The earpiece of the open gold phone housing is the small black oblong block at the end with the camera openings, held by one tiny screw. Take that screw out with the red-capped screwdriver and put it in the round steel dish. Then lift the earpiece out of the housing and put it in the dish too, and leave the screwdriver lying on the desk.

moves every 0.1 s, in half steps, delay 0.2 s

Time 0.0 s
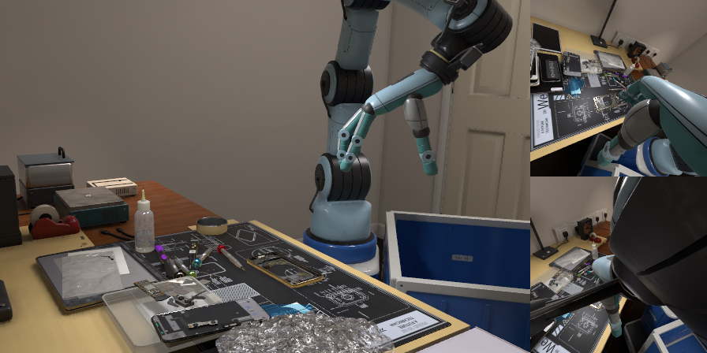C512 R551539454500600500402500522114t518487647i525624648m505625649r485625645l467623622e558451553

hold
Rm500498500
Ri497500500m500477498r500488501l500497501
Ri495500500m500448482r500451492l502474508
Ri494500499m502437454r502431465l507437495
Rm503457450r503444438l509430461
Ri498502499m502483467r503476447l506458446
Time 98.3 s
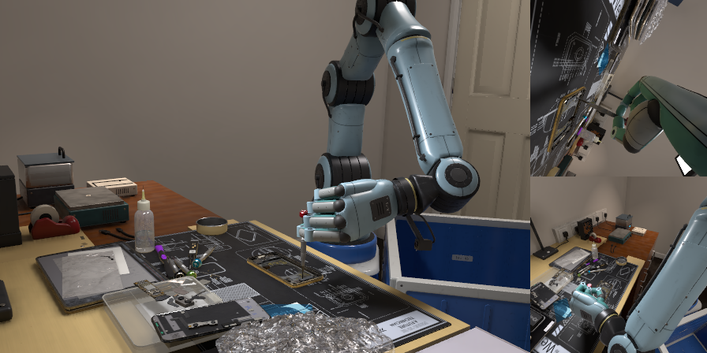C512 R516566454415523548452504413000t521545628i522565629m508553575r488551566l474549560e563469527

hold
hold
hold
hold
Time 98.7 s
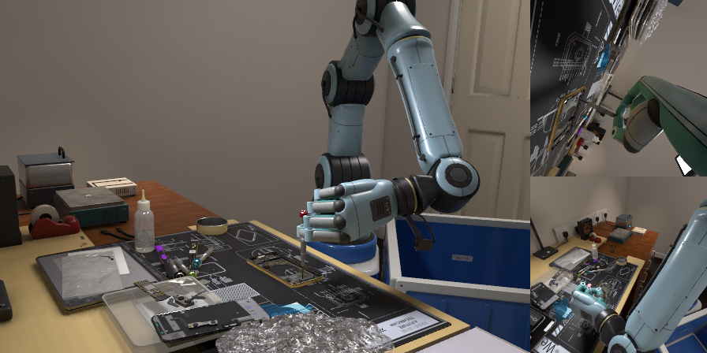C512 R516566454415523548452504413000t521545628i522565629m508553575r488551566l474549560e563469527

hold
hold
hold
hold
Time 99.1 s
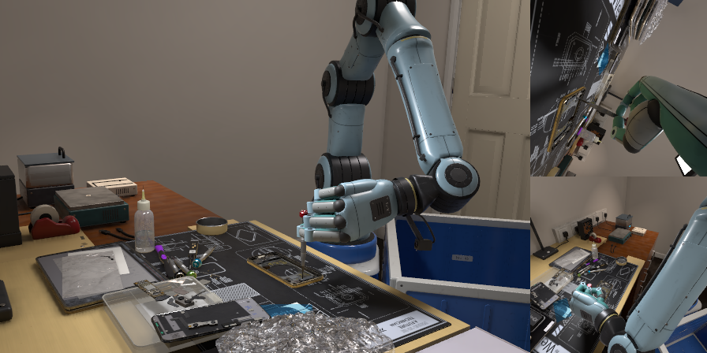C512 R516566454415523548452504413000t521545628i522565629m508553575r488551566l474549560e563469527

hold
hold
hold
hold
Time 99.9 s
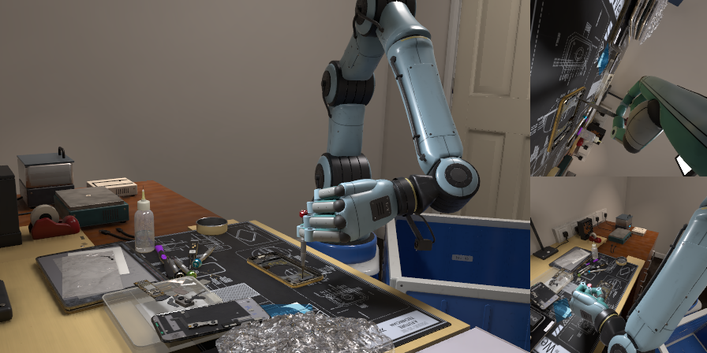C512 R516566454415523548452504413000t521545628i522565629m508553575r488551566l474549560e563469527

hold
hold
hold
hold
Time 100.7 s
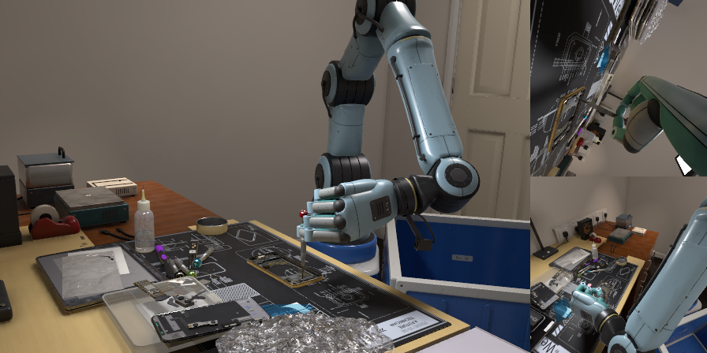C512 R516566454415523548452504413000t521545628i522565629m508553575r488551566l474549560e563469527

hold
hold
hold
hold
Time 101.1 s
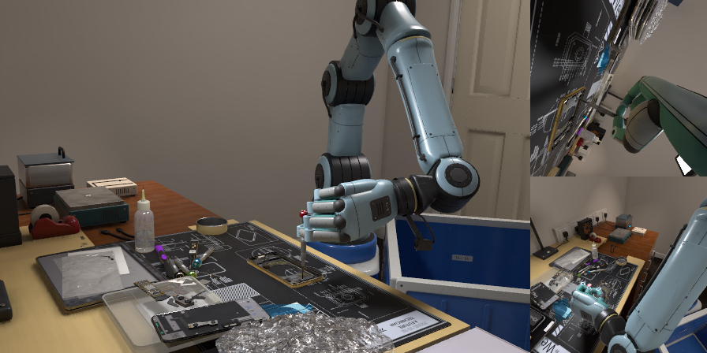C512 R516566454415523548452504413000t521545628i522565629m508553575r488551566l474549560e563469527

hold
hold
hold
hold
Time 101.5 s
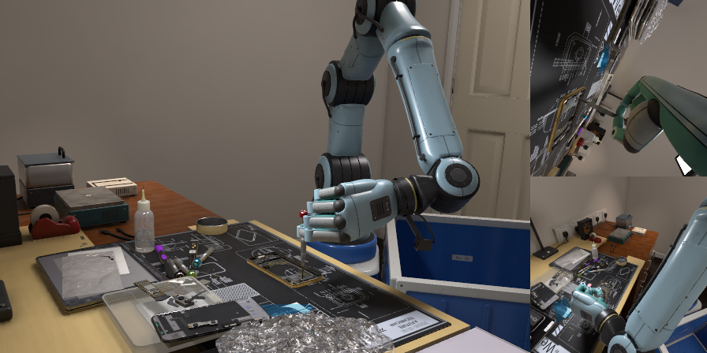C512 R516566454415523548452504413000t521545628i522565629m508553575r488551566l474549560e563469527

R503500503499484501500
R504500504499470501500
R505500506499458501500
R504500507497456500500
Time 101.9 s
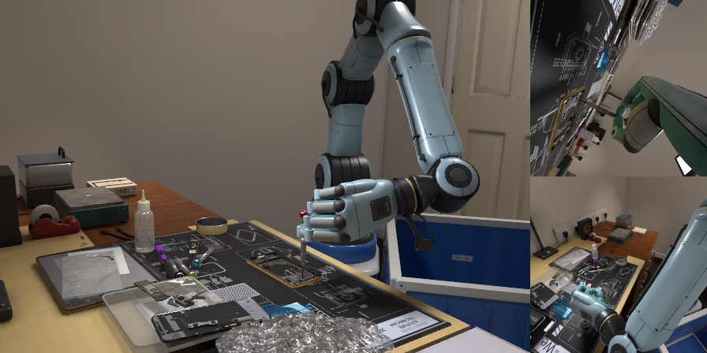C512 R516566454414523546453504412000t521545628i522565629m508553575r488551566l474549560e563469528

R503500509497454500500e482484580
R503500509497454500500
R500500506499456499500
R500500506499456499500
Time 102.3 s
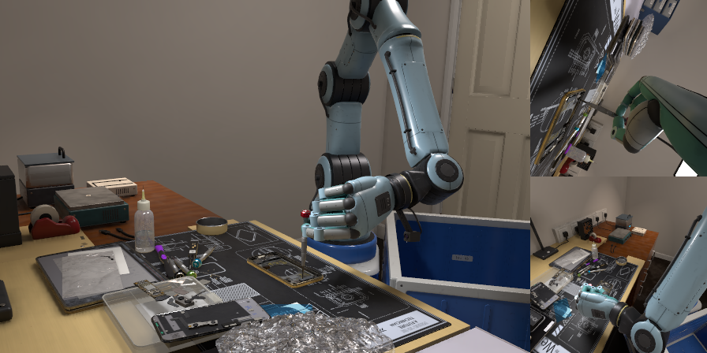C512 R516566454405523523477502403000t521545628i522565629m508553575r488551566l474549560e561465540

R498500507499456499500
R500500508497454500500
R498500507499454499500
R498500507499454499500
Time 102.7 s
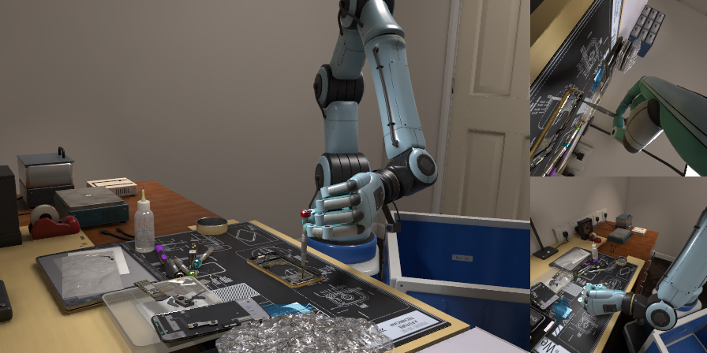C512 R516566454403523496504502400000t521545627i522565630m508553575r488551566l474549560e557463553

R500500506500456500500
R498500504500456500500
R498500504500456500500
R497500506499454499500t502507497i501493497
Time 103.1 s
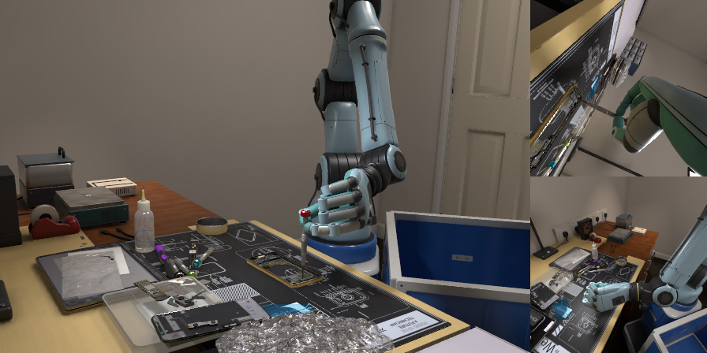C512 R516566453407523470531501405000t521545627i522565629m508553575r488551566l474549560e554463566

R497500506499454499500
R496500504501458499500
R496500504501470499500e508510526
hold
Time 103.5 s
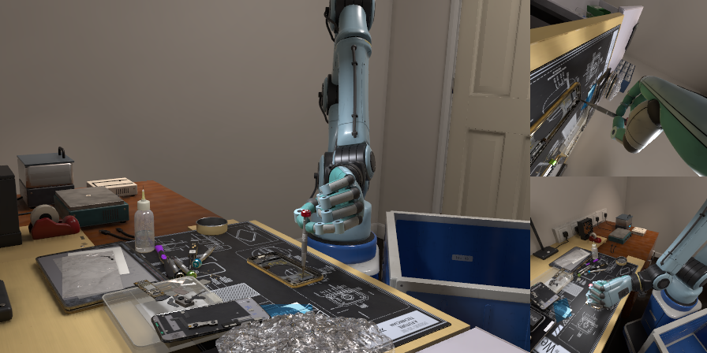C512 R517566453419522446555501417000t521545628i522565630m508553575r488551566l474549560e553464576

hold
hold
hold
R499496499
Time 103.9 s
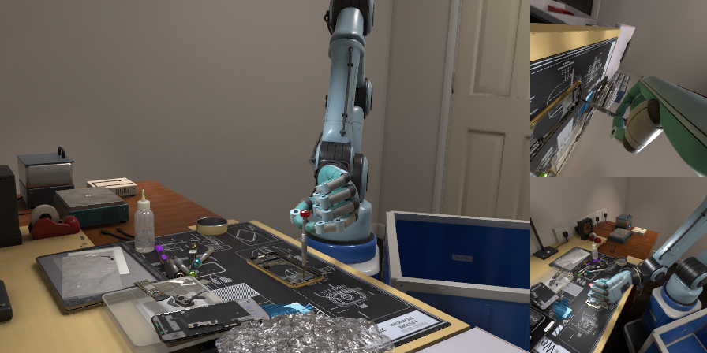C512 R517566453427523436566501425000t521545628i522565630m508553575r488551566l474549560e554465580

R500490497500502500500
R500490497500516500500
R502492496500530500500e492490480
R506498495501542501500e489478450
R503500494503550500500e494468418
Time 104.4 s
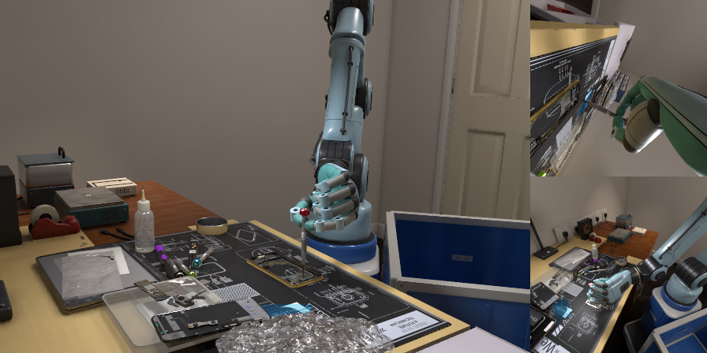C512 R516565453425523438564501423000t521545628i522565630m508553575r488551566l474549560e554465580

R502504493504556502500e504474401
R500504494504560502500
R503504494503562503500
R503504494503560503500
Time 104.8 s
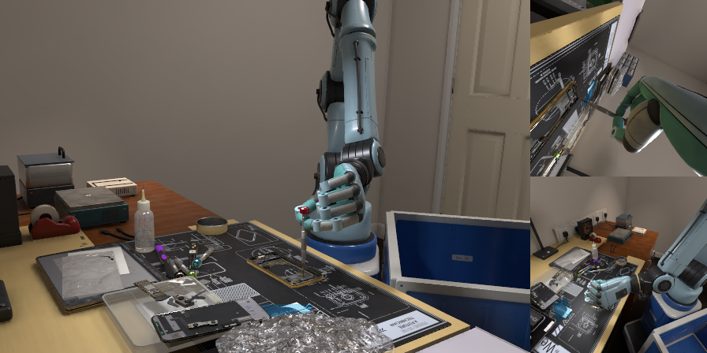C512 R516565453411524461541501409000t521545628i522565630m508553575r488551566l474549560e553460569

R503504497503542503500
hold
R501500501
hold
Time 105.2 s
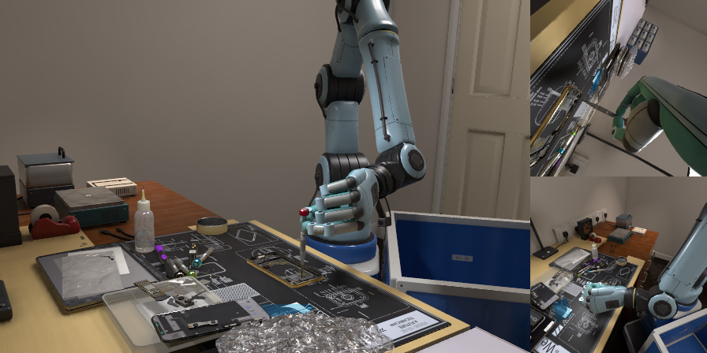C512 R516565453403524492508503400000t521545628i522565630m508553575r488551566l474549560e557461553

hold
hold
R501502501
hold
R503502500
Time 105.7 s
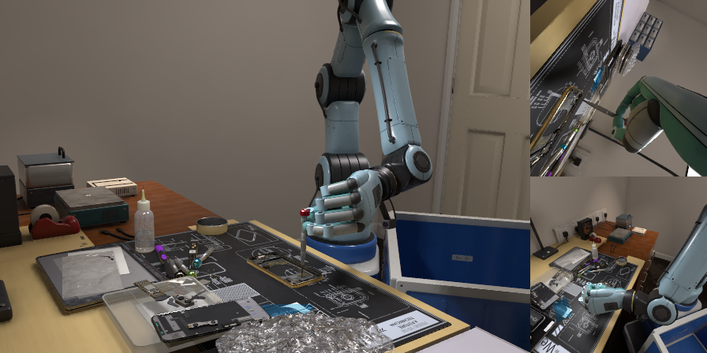C512 R516566453403523495506503400000t521545628i522565630m508553575r488551566l474549560e557461552

hold
hold
hold
hold
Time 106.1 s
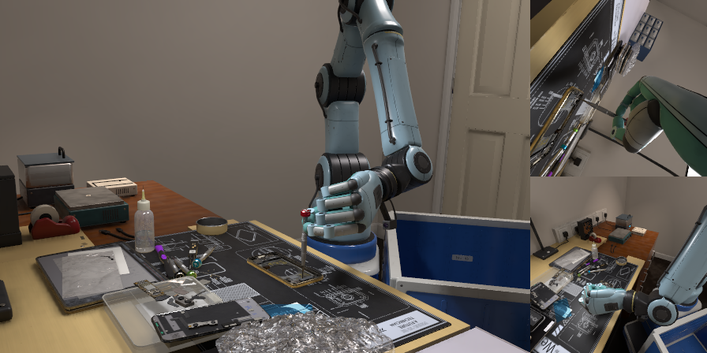C512 R516566453403523495506503400000t521545628i522565630m508553575r488551566l474549560e557461551

hold
R500500503
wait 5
R500502497
R500504497
hold
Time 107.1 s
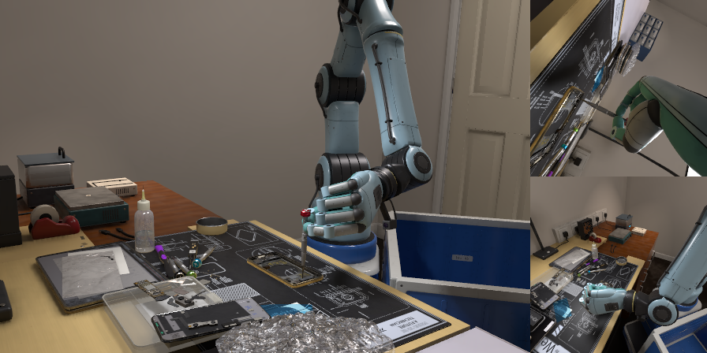C512 R516566454403523495506503400000t521545628i522565630m508553575r488551566l474549560e557461551

hold
hold
R500502500
hold
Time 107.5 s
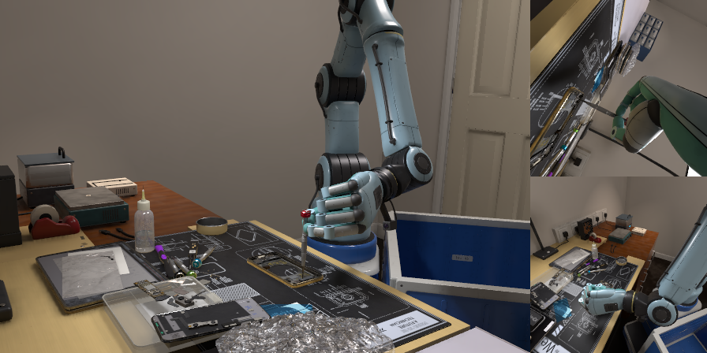C512 R516566453403523495506503400000t521545628i522565630m508553575r488551566l474549560e557461551

hold
hold
hold
hold
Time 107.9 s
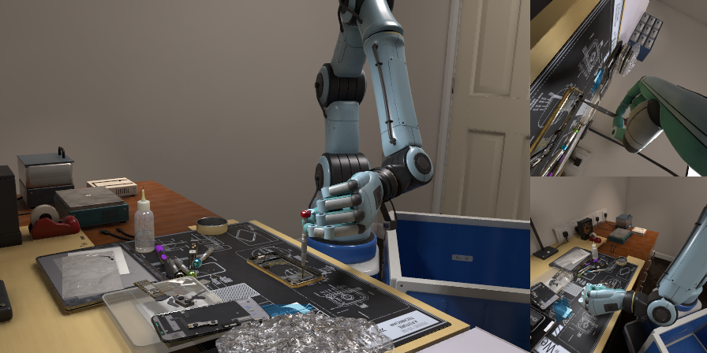C512 R516566453403523495506503400000t521545628i522565630m508553575r488551566l474549560e557461551

hold
hold
hold
hold
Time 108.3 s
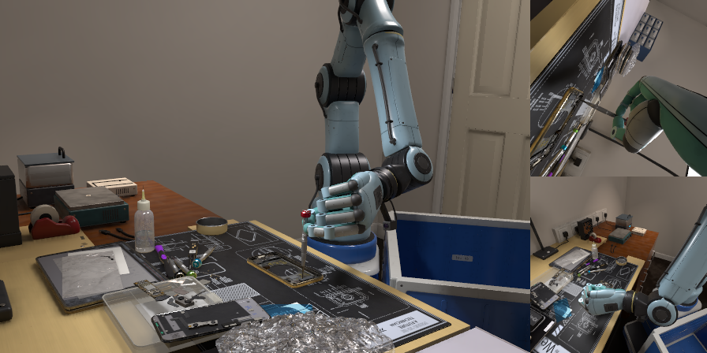C512 R516566453403523495506503400000t521545628i522565630m508553575r488551566l474549560e557461551

hold
hold
hold
hold
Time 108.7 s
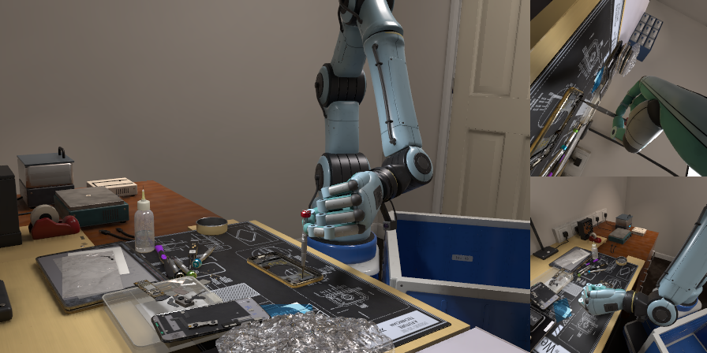C512 R516566453403523495506503400000t521545628i522565630m508553575r488551566l474549560e557461551

hold
hold
hold
hold
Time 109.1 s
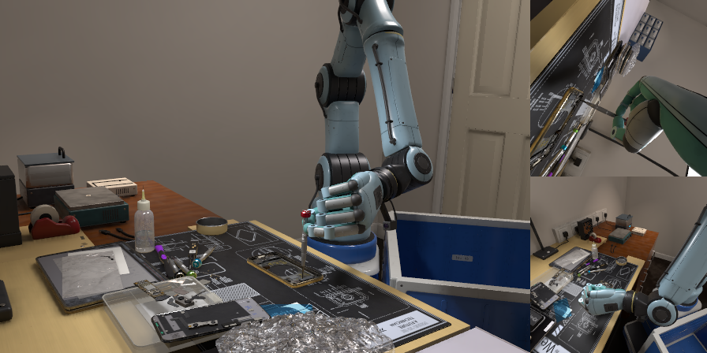C512 R516566453403523495506503400000t521545628i522565630m508553575r488551566l474549560e557461551

hold
hold
hold
hold
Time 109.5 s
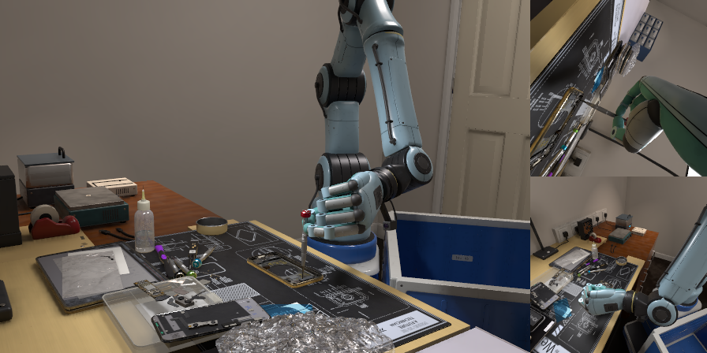C512 R516566453403523495506503400000t521545628i522565630m508553575r488551566l474549560e557461551

hold
hold
hold
R500502503500484500500
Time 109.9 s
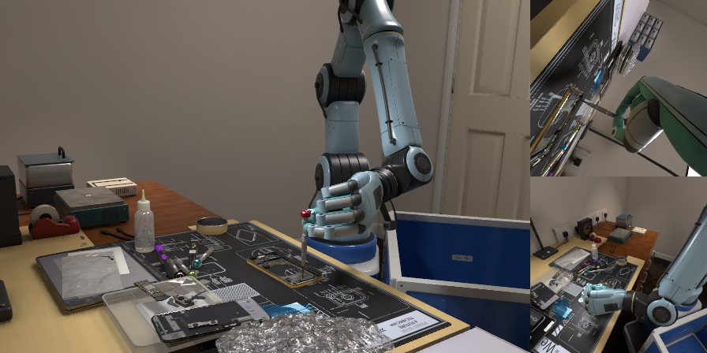C512 R516566453403523495506503400000t521545628i522565630m508553575r488551566l474549560e557461551

R500502506499468499500
R498502507499456499500
R498502507499454499500
R497502508499452499500
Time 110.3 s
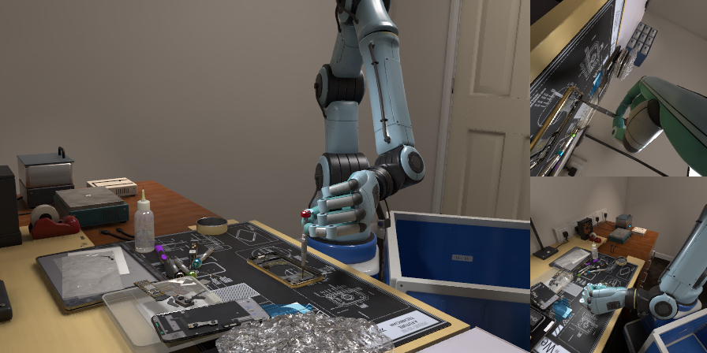C512 R516566453404523485517503401000t521545628i522565630m508553575r488551566l474549560e556461554

R497500508499452499500
R497500508499452499500
R498500507500452500500
R497500506501452499500
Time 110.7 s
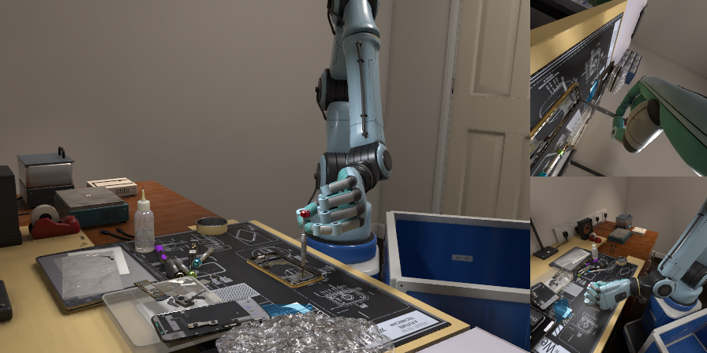C512 R516566453412523458543502410000t521545628i522565630m508553575r488551566l474549560e553460567

R497502506501452499500
R494502505500452497500
R494502505500452497500
R497500506500450500500
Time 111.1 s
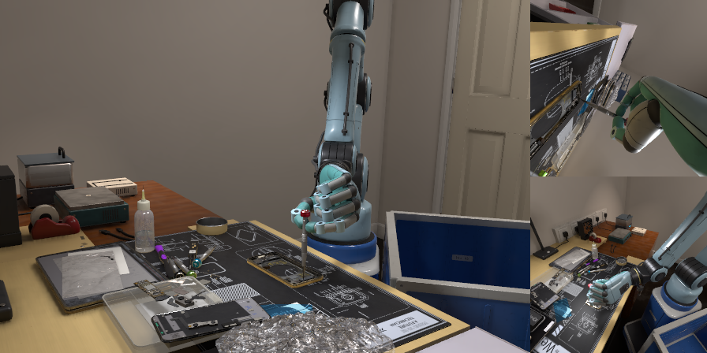C512 R517566453428523435567502426000t521545628i522565630m508553575r488551566l474549560e553461575

R496500504500450500500
R496502504500452500500
R494502503501454499500
R496502501501468499500
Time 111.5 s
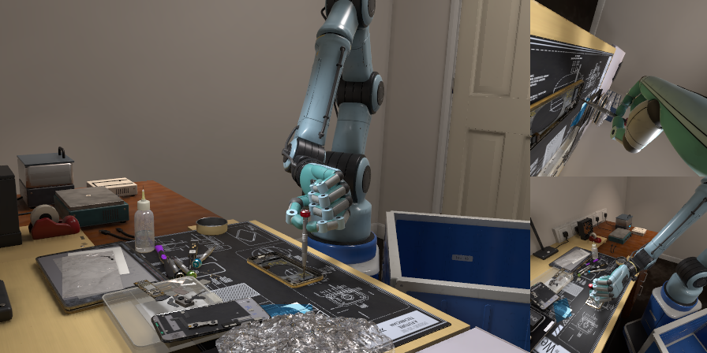C512 R517566453449523417586502448000t521545628i522565630m508553575r488551566l474549560e552461572

Ri501493495
hold
hold
hold
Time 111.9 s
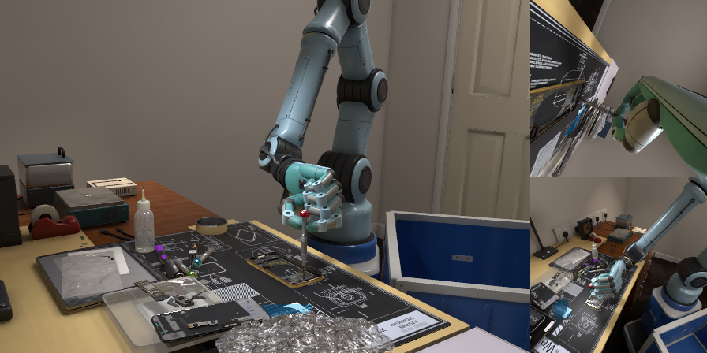C512 R517566453465524410593501464000t521545628i522565630m508553575r488551566l474549560e547460566

R500496500
R500492500500502500500
R500490497500518500500
R502492496500534500500
R504496496500546500500
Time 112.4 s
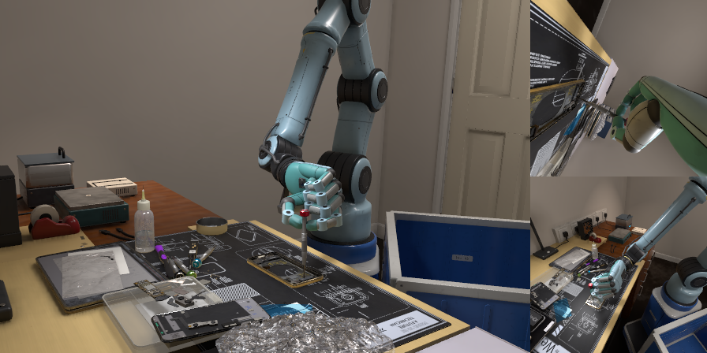C512 R517566453464524410593501463000t521545628i522565630m508553575r488551566l474549560e547460567

R504498499500548500500e535516558
R506500500500550500500
R506500500501548501500
R507500499501548501500
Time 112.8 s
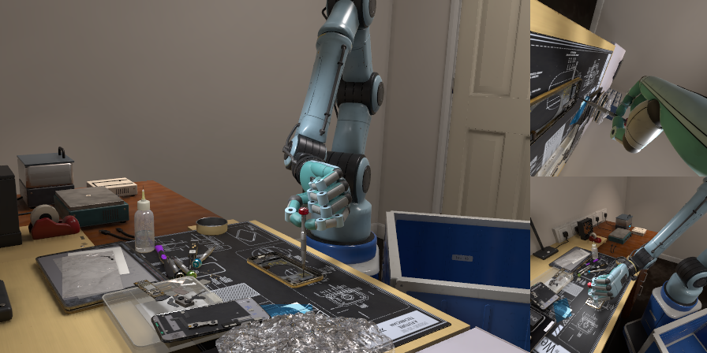C512 R516565452442524422580501441000t521545628i522565630m508553575r488551566l474549560e553461574

R506500497501546501500
R506502497501546499500e491492476
R503502497501546499500e492478445
R504502496501552501500e497472415
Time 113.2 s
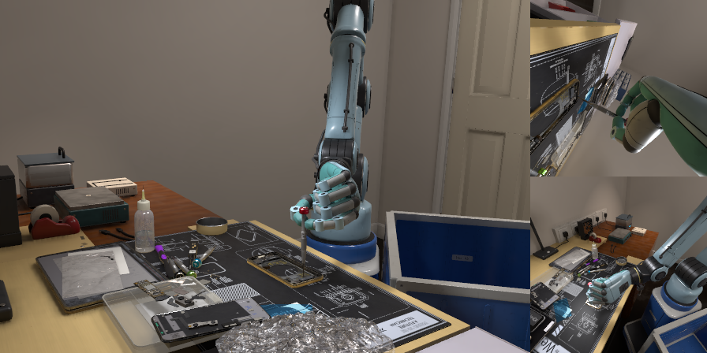C512 R516565453422524442561502420000t521545628i522565630m508553575r488551566l474549560e554463579

R503502494503558503500
R503504494503562503500
R502504496503560503500
R502506496501552501500
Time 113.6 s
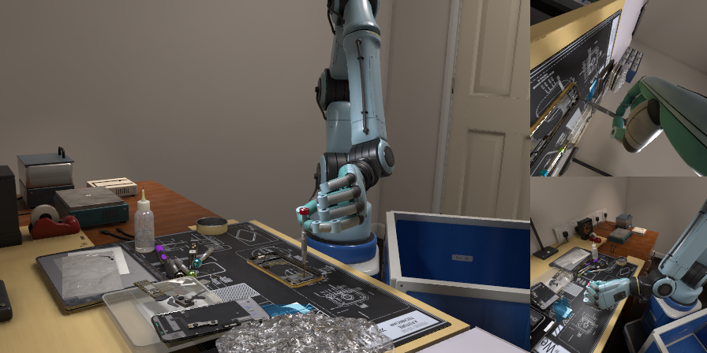C512 R516565453409525468534502406000t521545628i522565629m508553575r488551566l474549560e553460568

R501502499501534501500
hold
hold
hold
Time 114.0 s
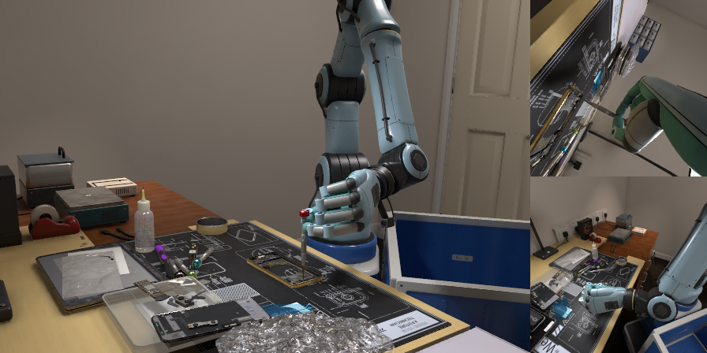C512 R516566454403525494507503400000t521545628i522565630m508553575r488551566l474549560e557460553

hold
R500500500
R499502501
hold
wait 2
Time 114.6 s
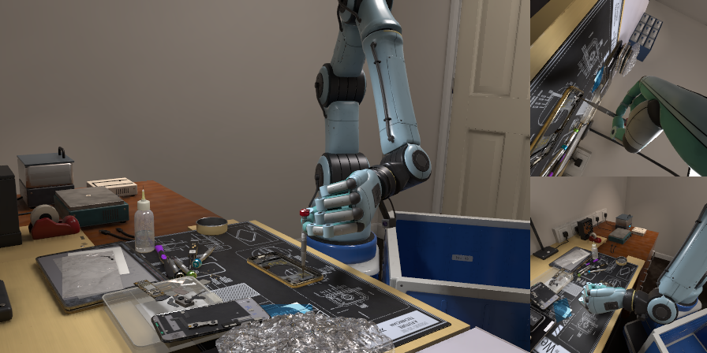C512 R516566454403524495506504400000t521545628i522565630m508553575r488551566l474549560e557460552

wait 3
R501498501
hold
hold
R500500500
hold
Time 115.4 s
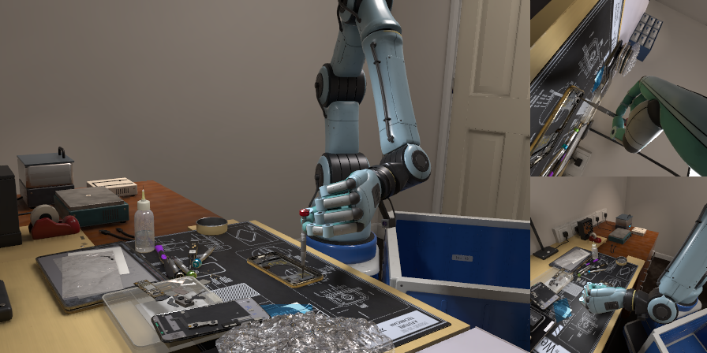C512 R516566454403524495506504400000t521545628i522565630m508553575r488551566l474549560e557460552

hold
R500502500
R497504500
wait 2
R500502500
hold
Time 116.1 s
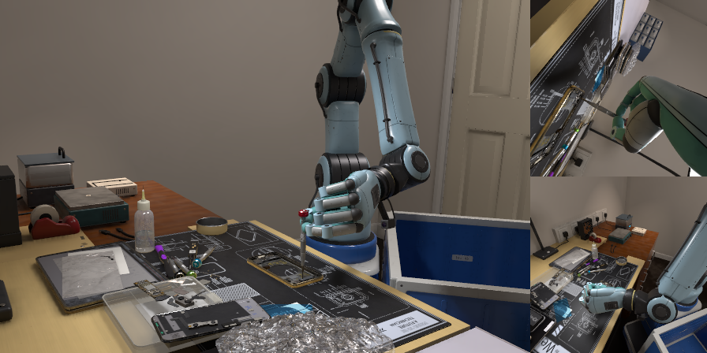C512 R515566454403524495506503400000t521545628i522565630m508553575r488551566l474549560e557460552

hold
R503502500501494501500
R501502501501484501500
R501502501501472501500
R500502503501464501500
R500502506500458500500
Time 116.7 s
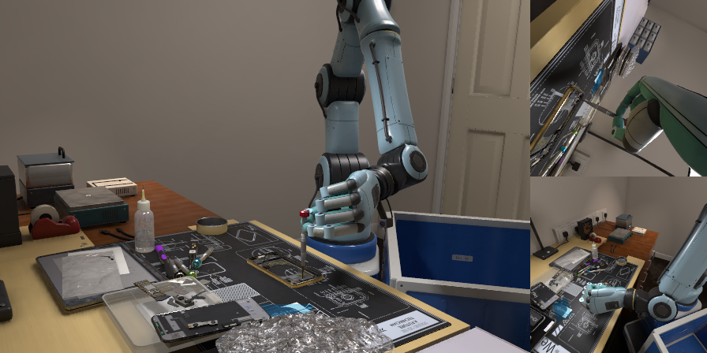C512 R516566454403524490511504401000t521545628i522565630m508553575r488551566l474549560e557460553

R498502507500456500500
R498500507500456500500
R500500503501456501500
R500500503501456501500
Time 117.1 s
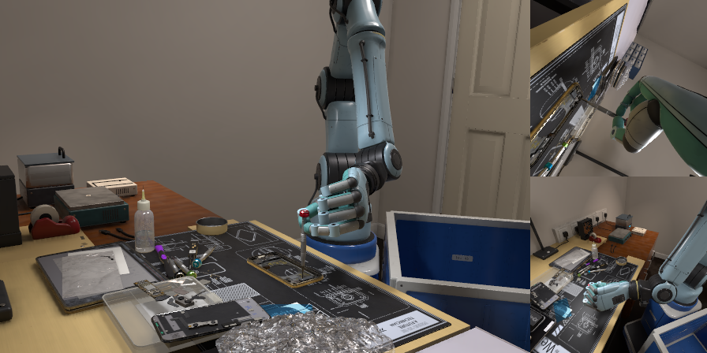C512 R516566453409523467535504406000t521545628i522565630m508553575r488551566l474549560e554460563

R500500503501456501500
R497502506500456500500
R497500506500456500500
R498500504500456500500
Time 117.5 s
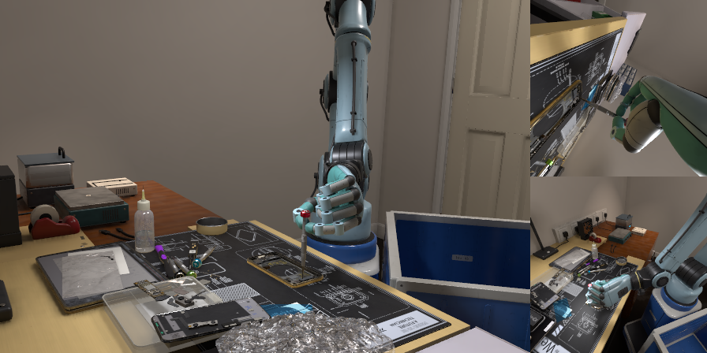C512 R517566452420522444558506419000t521545628i522565630m508553575r488551566l474549560e553461573

R497500503500458500500
R497500503500458500500
R496500501501456499500
R496500501501456499500
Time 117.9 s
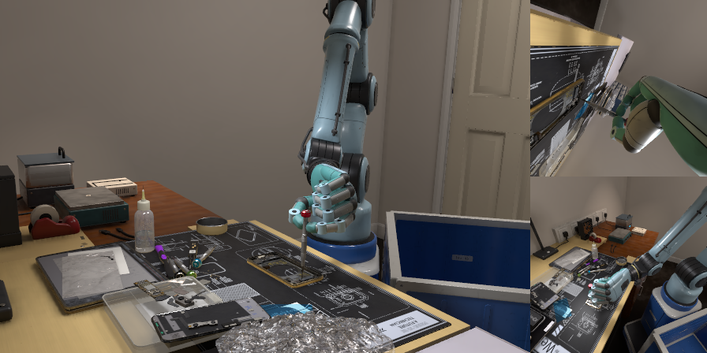C512 R517566452437522426577506436000t521545628i522565629m508553575r488551566l474549560e553461575

R494500503500458497500
R497500503499470499500
hold
hold
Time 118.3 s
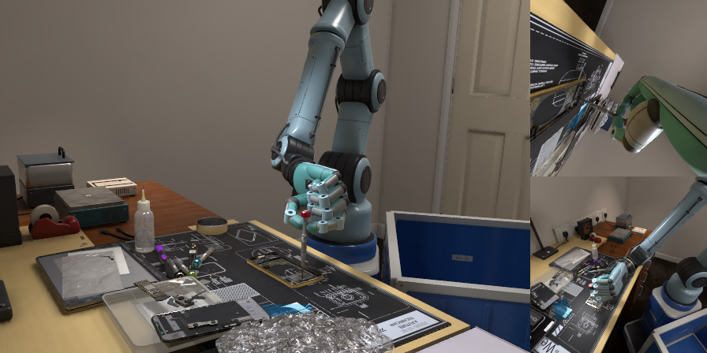C512 R517566452458523412590506458000t521545628i522565629m508553575r488551566l474549560e550460569

hold
R499500499
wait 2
R499496499
R500492497500504500500
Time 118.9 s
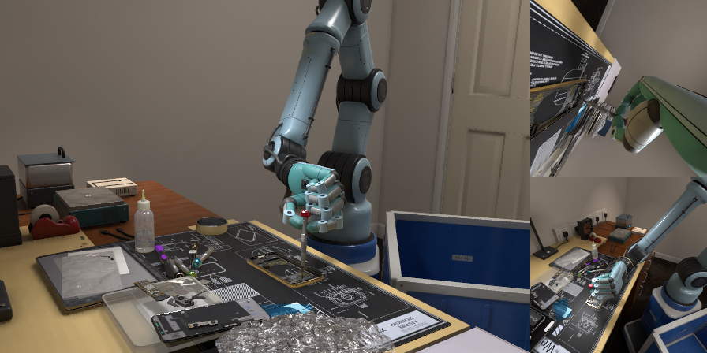C512 R517566453462523410592505462000t521545628i522565629m508553575r488551566l474549560e548460567

R500490494500516500500
R503492494500530500500
R503496497499540499500
R504498499499546499500t500507496i501493496e531518553
R504500499499548499500
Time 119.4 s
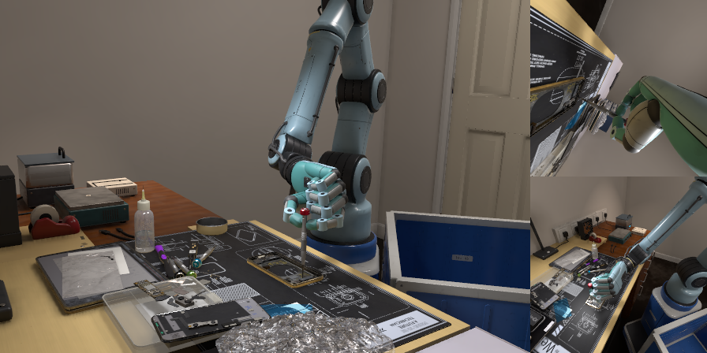C512 R517565452455523414589505455000t521545628i522565629m508553575r488551566l474549560e550459570

R506498497500548500500
R507500499500548500500
R507500499500548500500e495500494
R506502497501548499500e491486461
